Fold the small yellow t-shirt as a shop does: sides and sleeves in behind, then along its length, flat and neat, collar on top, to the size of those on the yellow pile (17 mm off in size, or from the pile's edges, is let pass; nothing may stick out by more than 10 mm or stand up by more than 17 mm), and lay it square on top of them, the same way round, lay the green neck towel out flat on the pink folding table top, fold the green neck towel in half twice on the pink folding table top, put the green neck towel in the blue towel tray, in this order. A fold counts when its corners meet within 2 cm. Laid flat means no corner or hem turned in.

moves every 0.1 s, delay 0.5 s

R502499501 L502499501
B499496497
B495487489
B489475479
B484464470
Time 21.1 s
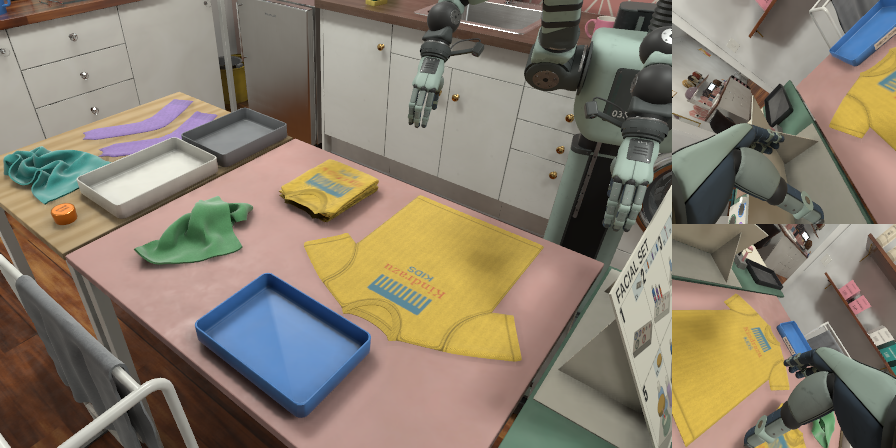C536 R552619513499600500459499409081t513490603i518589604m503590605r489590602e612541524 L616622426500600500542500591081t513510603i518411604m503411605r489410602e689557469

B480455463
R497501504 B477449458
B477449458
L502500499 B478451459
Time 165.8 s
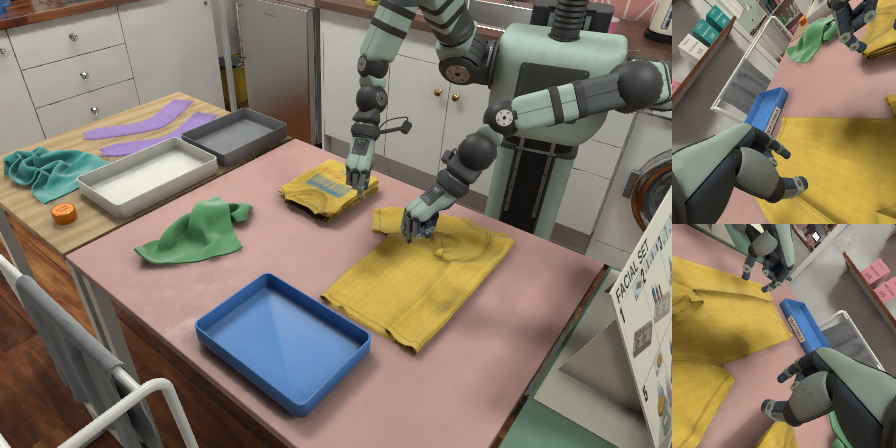C536 R516657496500600500466500406016t513519605i513560605m505537562r492534555e545547538 L542657453500600500594500535018t513482605i513440606m506464562r492466556e630585465

R509499483500496500500 L516500487500495500500 B500502478
R509499483500495500500 L516499487500495500500 B500503477
R509499483500495500500 L517499487500496500500 B501503477
R510499482500496500500 L517499486500496500500 B501503477
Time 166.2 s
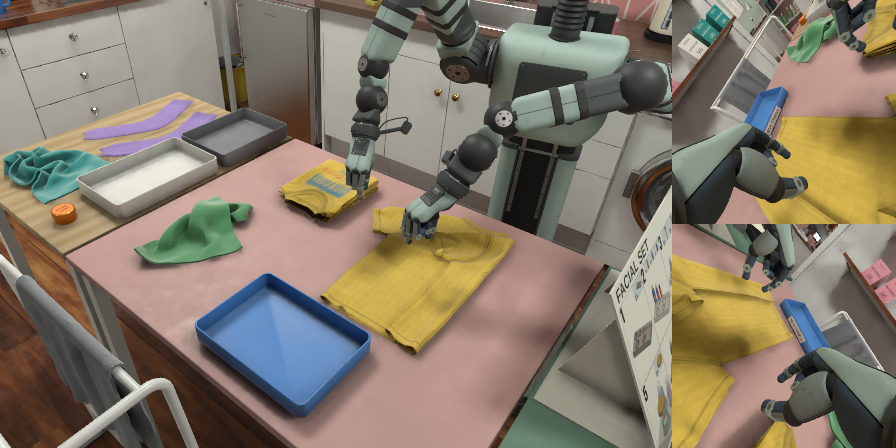C536 R516657496500600500467500406016t513519605i513560605m505537562r492534555e546548539 L542657452501600500594499535018t513482605i513440606m506464562r492466556e630583462

R510499481500496500500 L517499486500495500500 B500502476
R509499482500495501500 L517499487500495500500e512500491 B500502476
R509499483500495501500 L517499487499495500500e512502490 B500503476
R509499482500495500500 L517500486500495500500 B500503476
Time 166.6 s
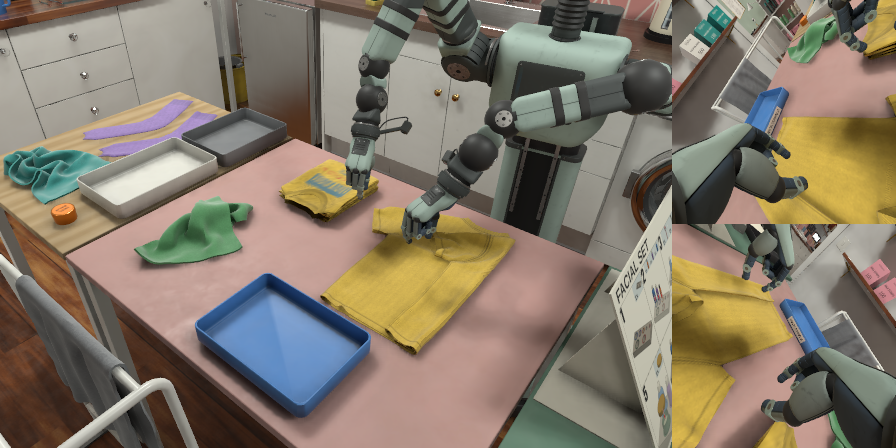C536 R516657496500600500467500406016t513519605i513560605m505537562r492534555e547549541 L542657452500600500593500536018t513482605i513440606m506464562r492466556e630582458

R510499481500495500500 L518500485500495500500 B500503475
R510499481499495500500 L517499486500495500500 B501503476
R510499482499495500500 L517499487500495500500 B501502476
R509499482500495500500 L517499486500495500500 B500502476
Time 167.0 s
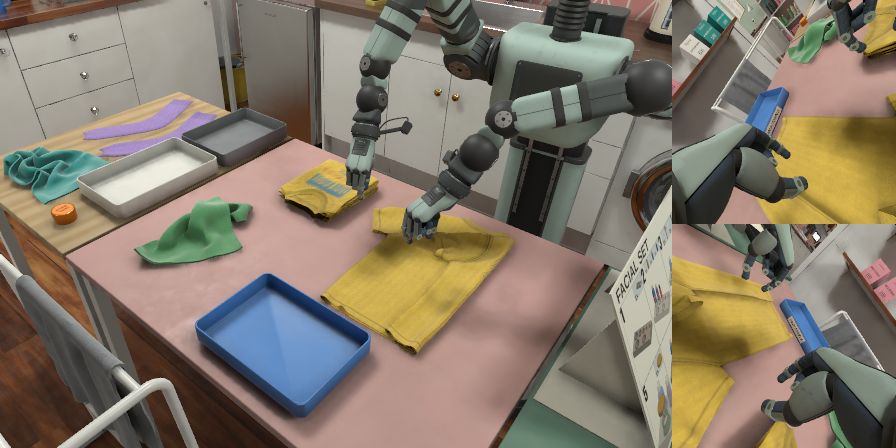C536 R516657496500600500467500406016t513519605i513560605m505537562r492534555e550550542 L542657452500600500594500535018t513482605i513440606m506464562r492466556e629581453

R509499483500496500500 L516499487500496500500 B500503477
R510499483500496500500 L516499488500496500500 B500503477
R509499483500495500500 L516499487500495500500 B500502478
R508499484500495500500 L515499487500495500500 B500502479
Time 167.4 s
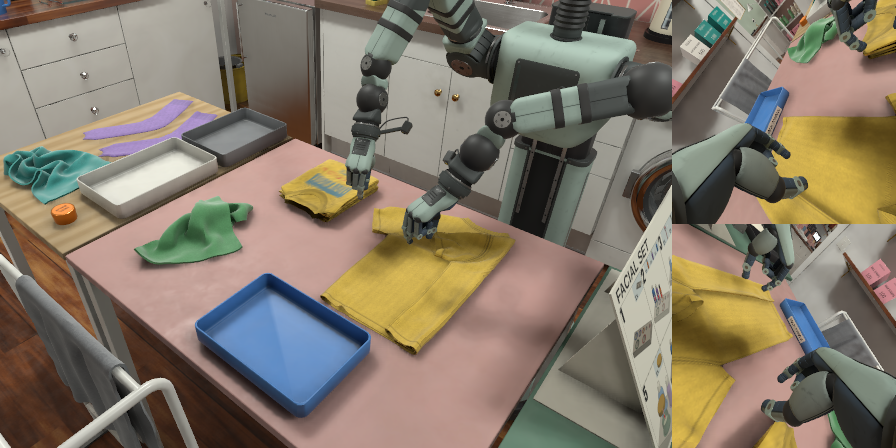C536 R516657496500600500467500406016t513519605i513560605m505537562r492534555e551551544 L542657452500600500593500536018t513482605i513440606m506464562r492466556e628580450

R507500485500496500500 L514499489500496500500 B501502480
R508500486499496500500 L513499489500496500500 B501502480
R507499486499496500500 L513499489499496500500 B500502481
R507499486500497500500 L513500490499497500500e509503493 B500502482
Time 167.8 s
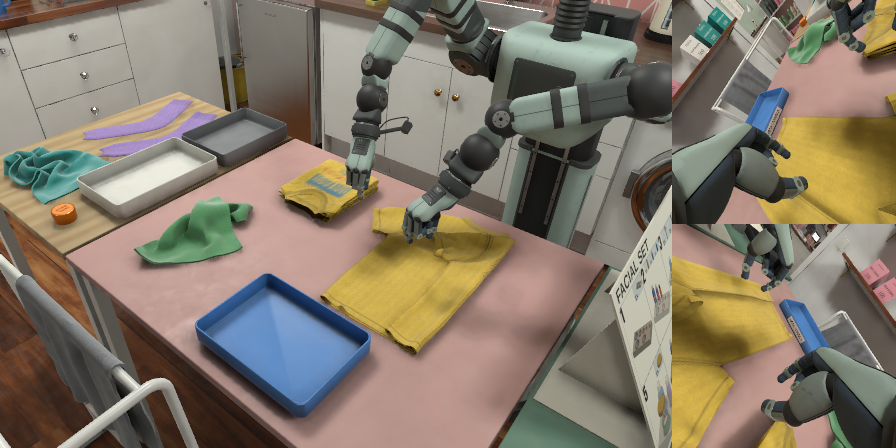C536 R516657496500600500467501406016t513519605i513560605m505537562r492534555e553553546 L542657452500600500594500535018t513482605i513440606m506464562r492466556e626579446

R507499488500497501500 L512499491500497500500 B500502483
R507499489500497501500 L511500492500497500500 B500502484
R506499489500497500500 L510499492500497500500 B500502486
R505499491500497500500 L509499493500497500500 B500501487
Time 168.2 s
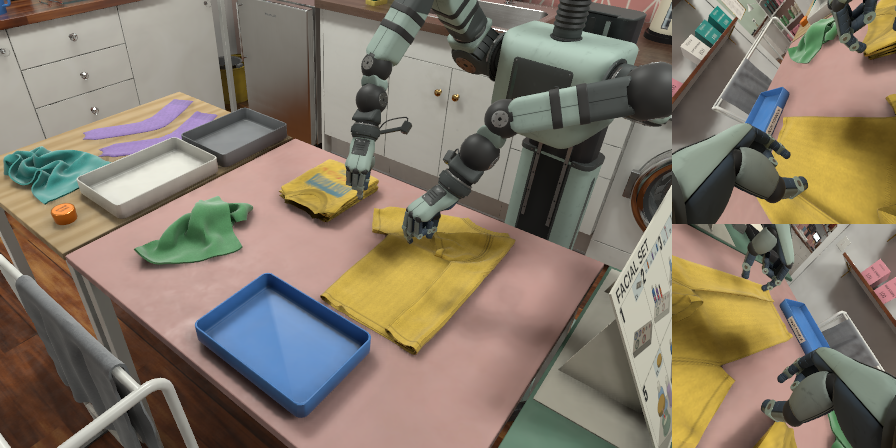C536 R516657496500600500467500406016t513519605i513560605m505537562r492534555e553554547 L542657452500600501593500536018t513482605i513440606m506464562r492466556e625578444

R504500492500498500500 L508500493 B500501489
R504499493500498500500 L507499495500498499500 B500501490
R504499494 L507499496 B500501491
R503499495499499500500 L506499496500499500500 B500501492
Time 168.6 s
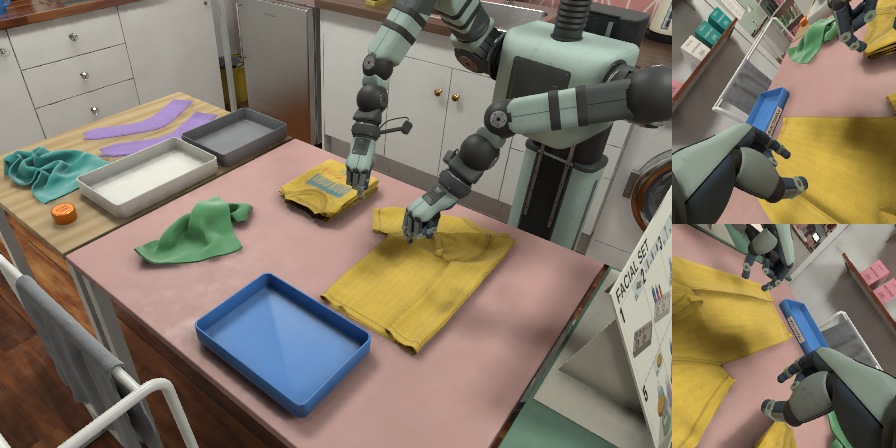C536 R516657496500600500467500406016t513519605i513560605m505537562r492534555e555554548 L542657452500600500594500535018t513482605i513440606m506464562r492466556e624578441

R502499496499499500500 L504499497500499501500 B500501494
R502499497500499500500 L503499499500499500500 B500501496
L503499499 B500500497
R501500500500499500500
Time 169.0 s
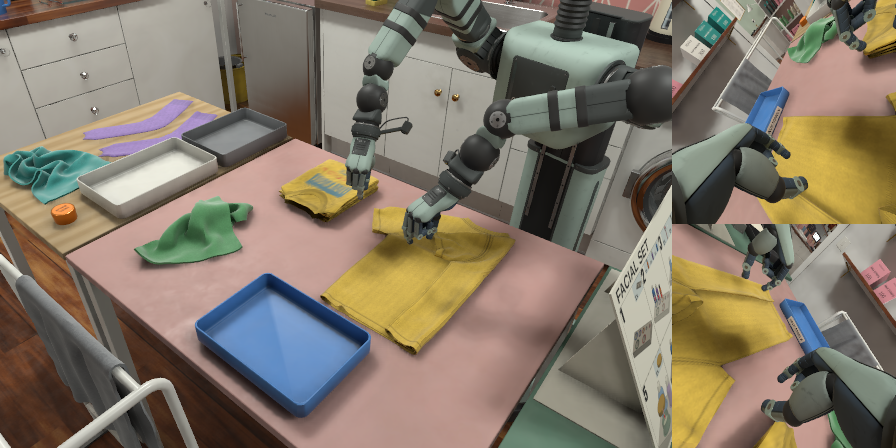C536 R516657496500600501467500406016t513519605i513560605m505537562r492534555e556555549 L542657452500600500593500536018t513482605i513440606m506464562r492466556e623578440

hold
R501499501
hold
hold
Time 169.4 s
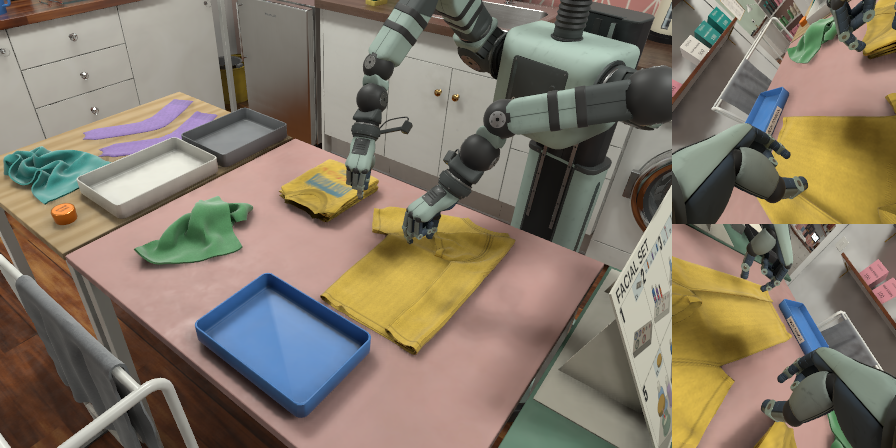C536 R516657496500600500467500406016t513519605i513560605m505537562r492534555e556556549 L542657452500600500594500535018t513482605i513440606m506464562r492466556e623578439

hold
L500499501
R502500503 L494499500500499500500
R504500505 L488500499500497500500
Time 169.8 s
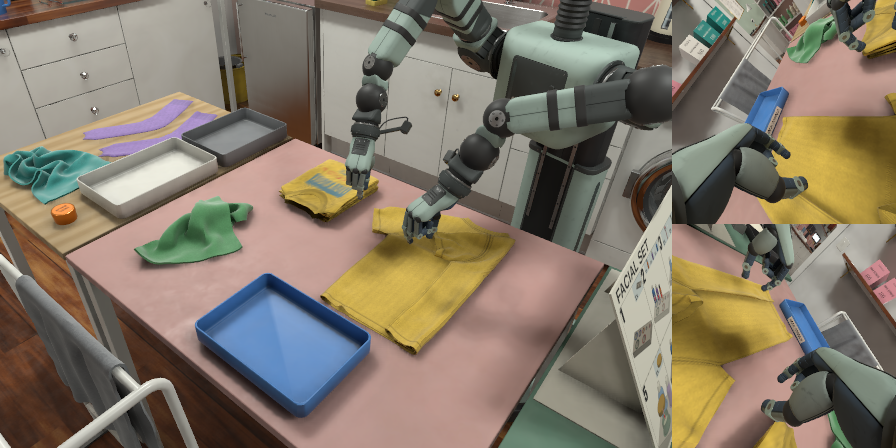C536 R516657496500600500467500406016t513519605i513560605m505537562r492534555e556556549 L542657452500600500594500535018t513482605i513440606m506464562r492466556e623578439

R505500507 L484501500500497500500
R506500507 L482500499500497500500t500499500
R506501507 L481501498500496500500
R507502508 L480502498499495501500
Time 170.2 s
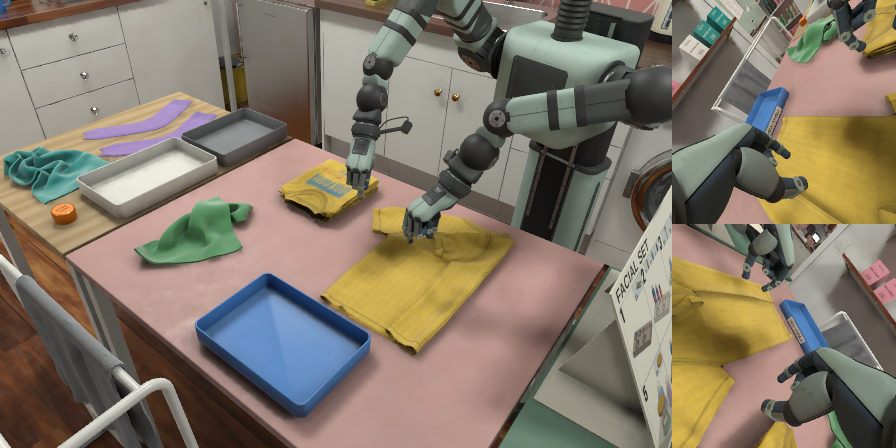C536 R516657496500600500467500406016t513519605i513560605m505537562r492534555e556556549 L542657452500600500594500535018t513482605i513440606m506464562r492466556e623578439

R507502508 L479503497499496501500
R507503507500499500500 L479503497500496500500
R507504507 L479504497500496500500
R507505507 L479505496500496501500
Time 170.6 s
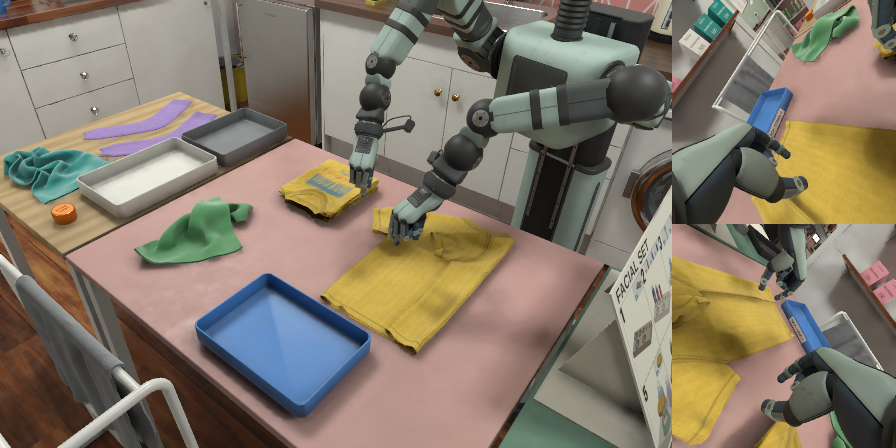C536 R518657499500600500467500406016t513519605i513560605m505537562r492534555e557555550 L534657451501600501592499540017t513482605i513440606m506464562r492466556e617579442

R506505507 L480506495500496501500
R506506507500499500500 L481506495499496500500
R506507506 L481506495499497500500
R506507505500499500500 L482507495500497500500
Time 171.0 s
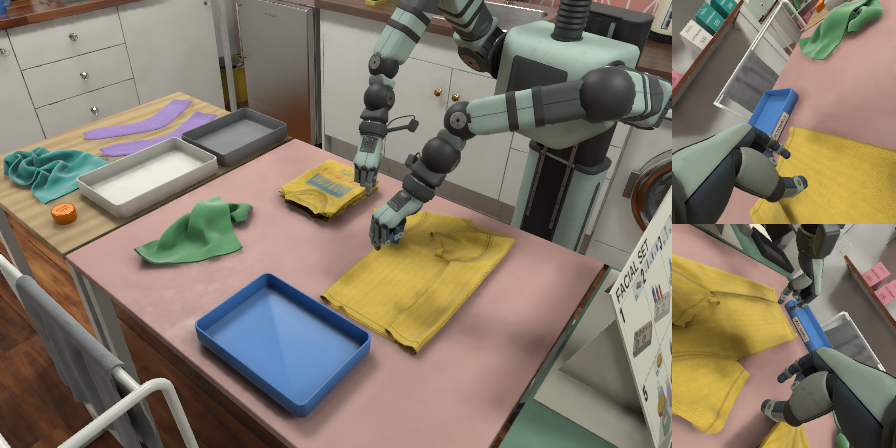C536 R522659502500600500468500405016t513519605i513560605m505537562r492534555e557554551 L523659449500600500589499547017t513481605i513440606m506464562r492466556e607582449

R506507504500499500500 L484508494500497501500
R506509504500499500500 L485509494500497501500
R506511503500498500500 L486511494500497500500
R505512502500498500500 L487513494500497500500
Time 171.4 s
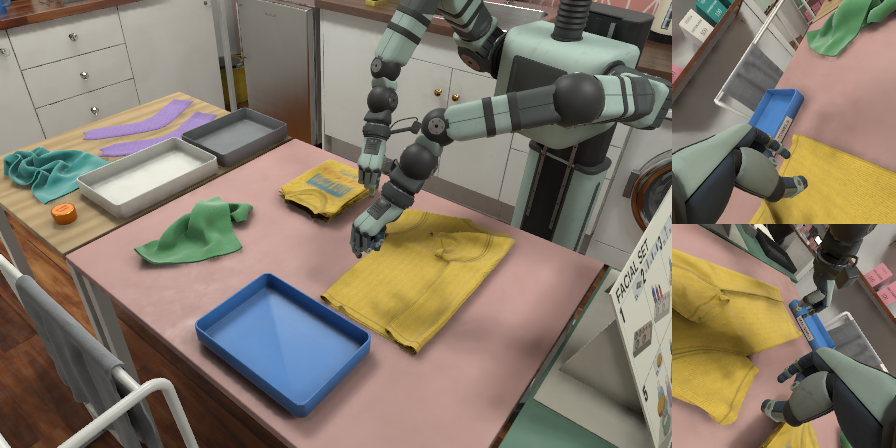C536 R524662505500600500469500405016t513519605i513560605m505537562r492534555e556555551 L514662447500600500586500551017t513481605i513440606m506464562r492466556e599588456

R505512502500498500500 L489514495
R505512501500498500500 L492515495500498500500
R505511501500498500500 L495515493500497501500e490537529
R504509501 L495510496e494533524
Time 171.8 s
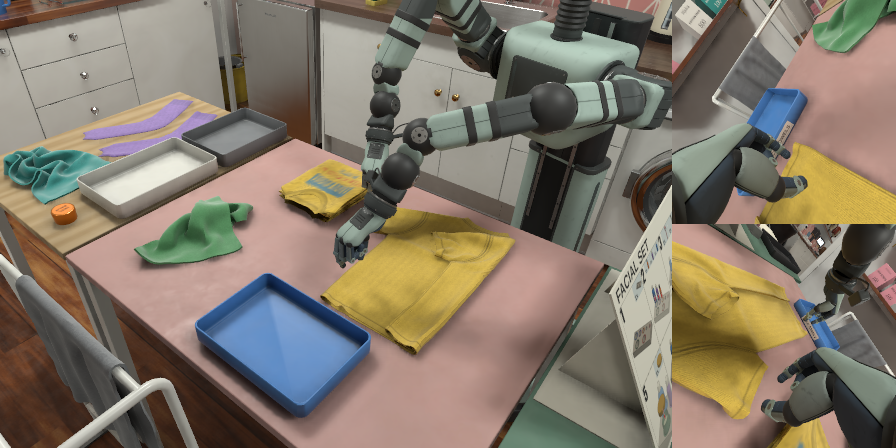C536 R526667506500600500471500404016t513519605i513560605m505537562r492534555e554557550 L507667444500600500583500555017t513481605i513440606m506464562r492466556e593596464

R502505500 L497501499499500500500e498517512
Le499506504
R502500500500499500500
L504500500500500501500
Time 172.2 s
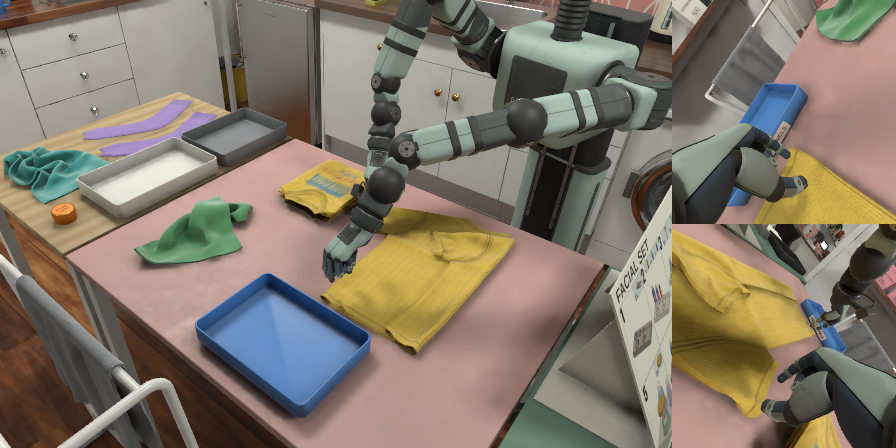C536 R527672507500600500473500404016t513519605i513560605m505537562r492534555e552560549 L502673441501600501582499558017t513481605i513440606m506464562r492466556e588605472

hold
hold
hold
hold
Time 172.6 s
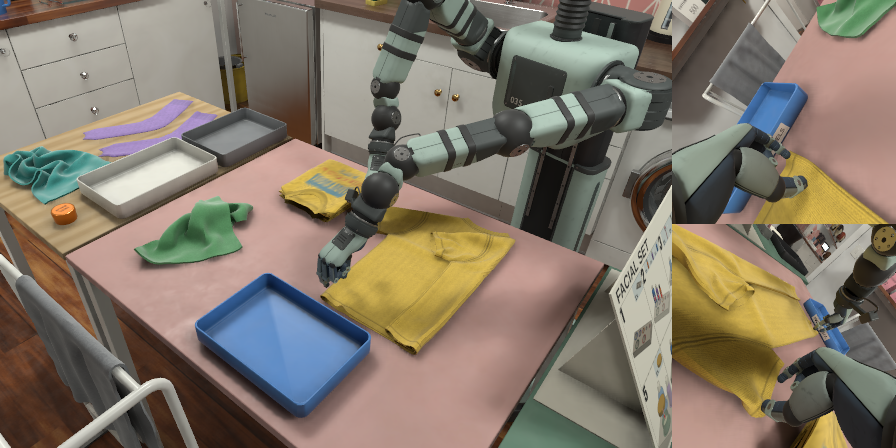C536 R528674507500600500474500403016t513519605i513560605m505537562r492534555e551562548 L500674441501600500582500558017t513481605i513440606m506464562r492466556e587613479

R502502501 L505502502500501500500
R503506502 L505505503500503500500
R504508502 L505507503500504500500e502493490
R504509502 L505507503500504500500
R504509502 L505506503500504500500
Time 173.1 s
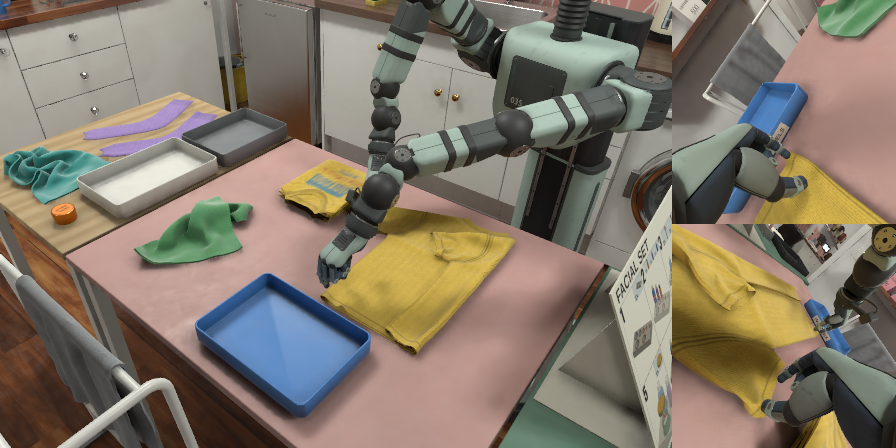C536 R528674507500600500475500403016t513519605i513560605m505537562r492534555e551562548 L500674441500600500582500558017t513481605i513440606m506464562r492466556e587613478

R504507502 L505505503500504501500
L504502502
hold
hold
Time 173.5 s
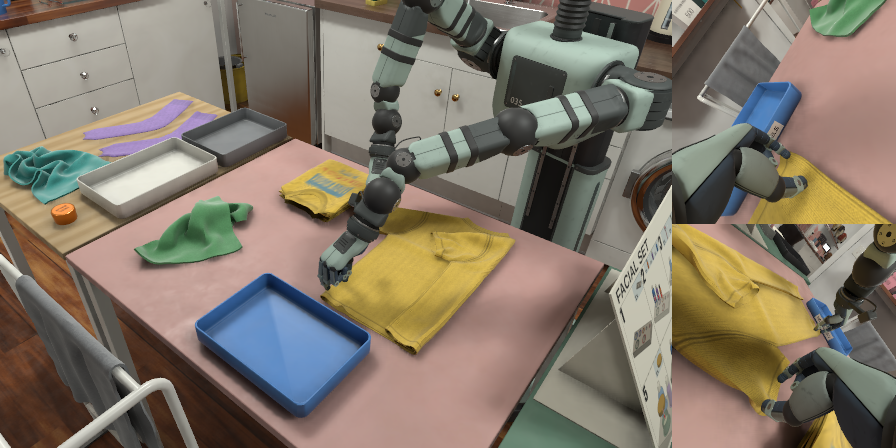C536 R529677507500600500475500403016t513519605i513560605m505537562r492534555e550564548 L501677442500600500584500554017t513481605i513440606m506464562r492466556e587611476

hold
hold
L503500501
R500500500 L504500501
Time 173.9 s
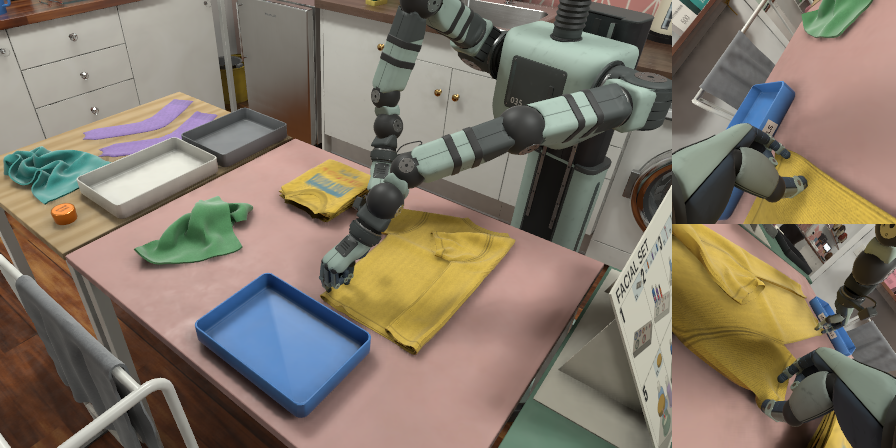C536 R530679508500600500475500403016t513519605i513560605m505537562r492534555e548566547 L501679442500600500586501550017t513481605i513440606m506464562r492466556e588608472

hold
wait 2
R501501500 L503500501
R501502500 L503502501
R501502500 L502502501
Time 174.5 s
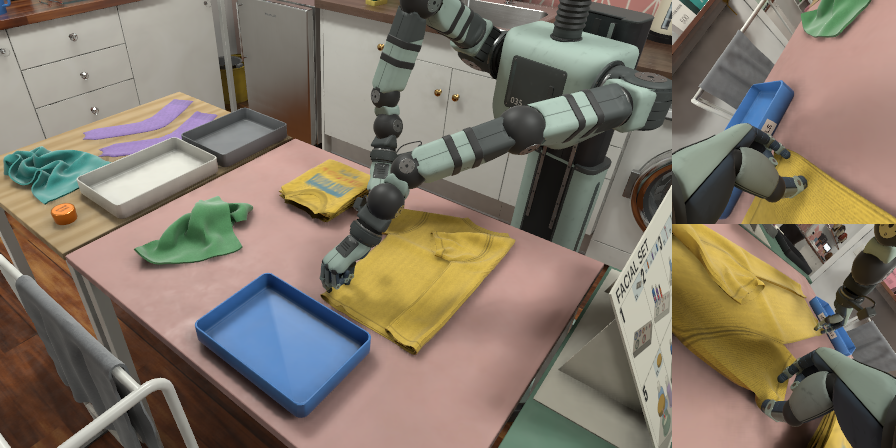C536 R529680508500600500475500403016t513519605i513560605m505537562r492534555e548566547 L502680442500600500586500550017t513481605i513440606m506464562r492466556e589608472

R501502500 L502502501
R501502501
Lt500500499i500501499
hold
hold
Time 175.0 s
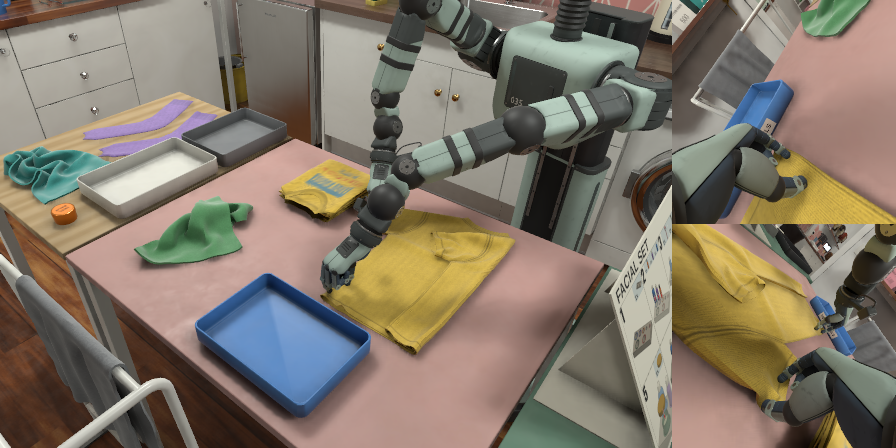C536 R529680508500600500475500403016t513519605i513560605m505537562r492534555e548567547 L502680442500600500586501550017t513481605i513440606m506464562r492466556e589608472

hold
L502498501t500495500i500504500
Ri499500501 L500496502t501487498i501511498m500500498r500500498
Rt500499500 L499499502t502480495i503518495m500500497
L500503503t501485496i502514496r500500497
R501502501 L501503502500500500500t500495499i500505499m500500497
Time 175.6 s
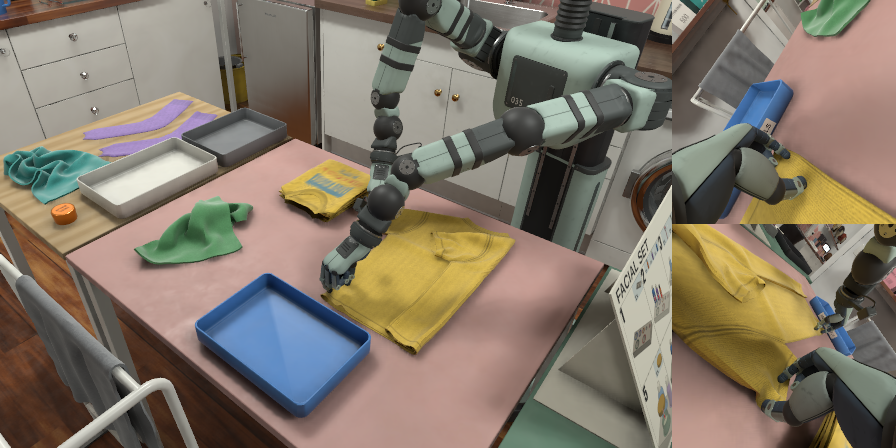C536 R529680508500600499475500403016t513519605i513560605m505537562r492534555e547567547 L502680442500600500586501551017t513482604i513441605m506464562r492466556e588609472

Lt499502502i499498502m500500497r500500498
Lt500504502i499496502r500500498
Ri500501500 Lm500500497r500500498
Rt500502500i500500499 Lm500500498r500500498
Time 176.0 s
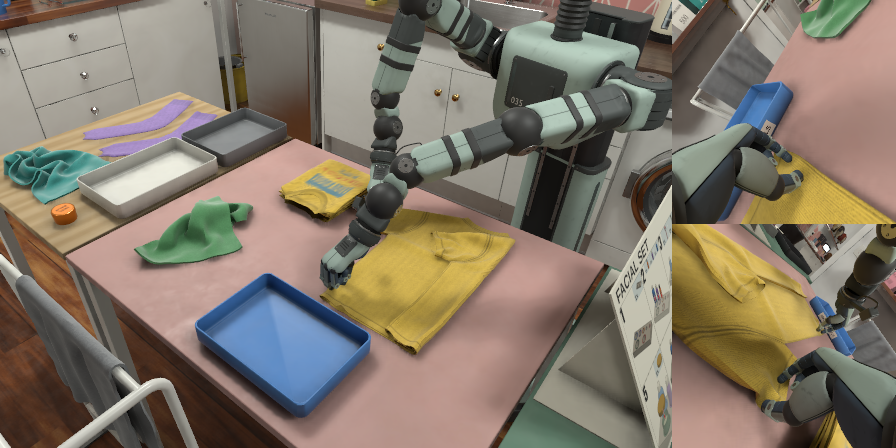C536 R529680508500600499475500403016t512519605i513559606m505537562r492534555e547567547 L501680443500600500586500550001t513471602i514451603m506464561r492466554e588610474

Ri500499499 L503500501t499506502i499495502m499500500r500499500
R500502500i500497500 Lt499508502i499494502m500501503r500500503
Rt501505499i501495499 L504500501t499510502i499491502m500500506r500500505
Rt501518495i502484495m500500498r500500498 L505500501i499493502
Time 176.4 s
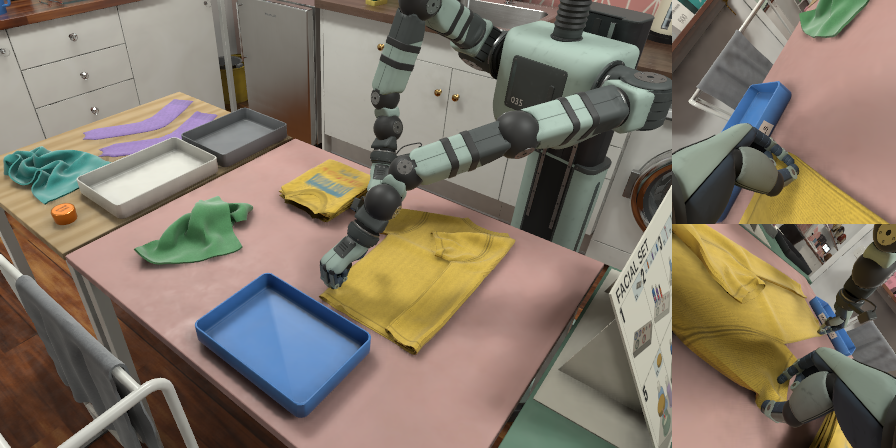C536 R530680508500600499475499403017t512519605i512559606m505536562r492534555e547567547 L500681443500600500586500550000t513466602i514454603m506463557r492466551e588612475

R501502500t503530488i505472488m500500497 L504501502t500507502i499494502
Rt503531485i505471485r500500497 L504501502t500503502i499498501m500500502
Ri504478488m500500497 Lt500497500i500502499m500500501
Rt503525487m500500497r500500498 L505502501t501488497i502511496m500500498r500500498
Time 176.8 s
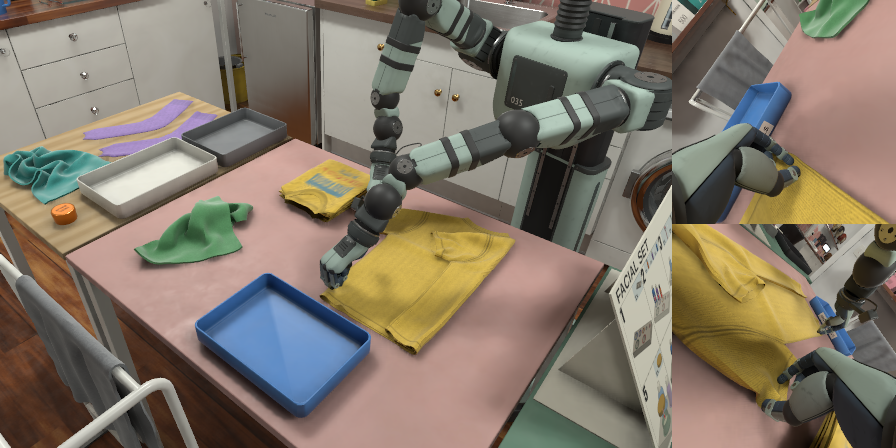C536 R529680507500600499475499403014t513520605i513557605m505537562r492534555e547567547 L500680444500600500586500550000t513469603i514452604m505464558r492466552e588612475

R501499499i504477488r500500498 Lt502481493i503519493
Rt503526486i504477487m500500497r500500498 L504501501t503476490i504522490m500500497r500500497
R500500499t504528485i505476486r500500498 Lt504475486i505523487m500500497
R500500499i505475485m500500498r500500498 L504500501t504476486i505522486r500500498
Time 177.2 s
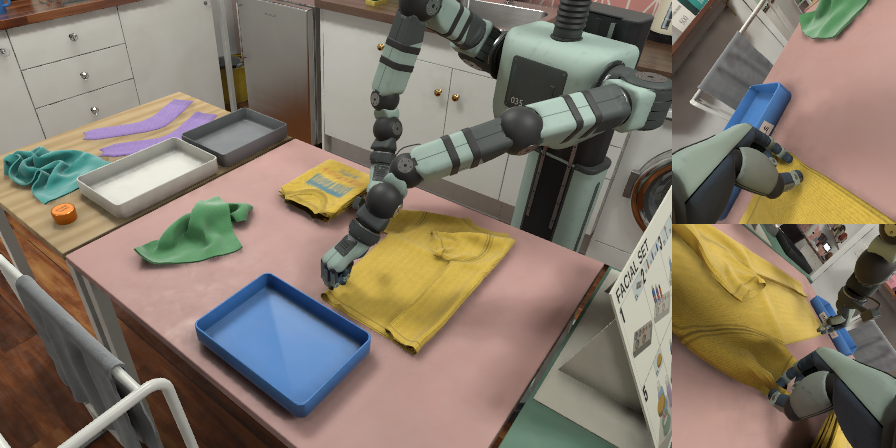C536 R529681507500600500475500403000t513533602i514546602m505537559r492534553e547568547 L501680444500600500586501550005t513473604i513448605m506464562r492466555e588610473

Rt504529484m500500498r500500498 Lt505475486m500500497r500500498
Rr500501498 L504499501t506476486i505523485r500500498
R501500500t505530484m500501498 Lt508477487m500500497r500500498
R501500500i506474484 L503498501t508483490i503512492r500500498
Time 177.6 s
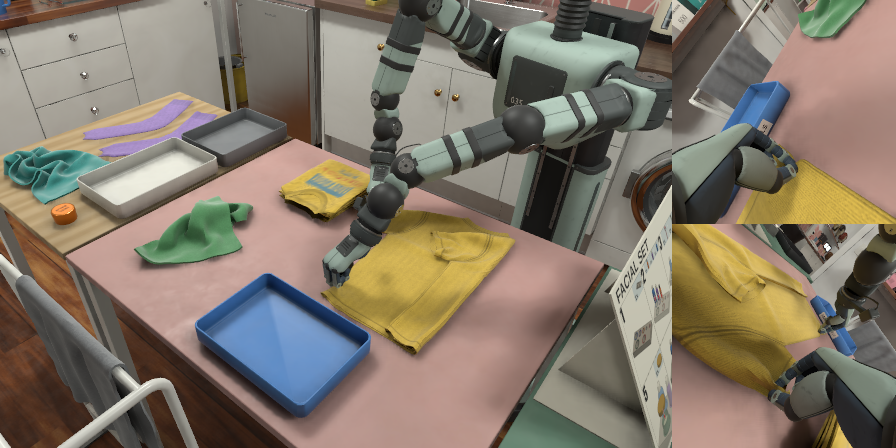C536 R529681507500600500475500403000t513532602i515545602m505537556r492534551e548568546 L502681444500600500586500550000t513463602i515458602m506464559r492466553e588608472

Rr500501499 Li502511493m500500498r500499498
Lt504512507i497484509m500500507r500500506
Rt505530483i506473483 Lt504512507i497486509
Rr500501500 Lt504512506i498488507
